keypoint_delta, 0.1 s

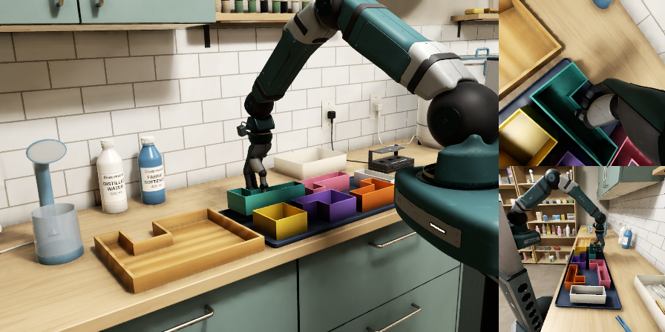R 28 375 1162, 37 80 -47, -49 60 63, 0, tips 18 51 120, 22 60 102, 5 62 108. Base. Camera 441, -1 25 97, 100 4 0

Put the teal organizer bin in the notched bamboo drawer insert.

R496462497505501503504501502t499514492i500498500m500496499 B500500500
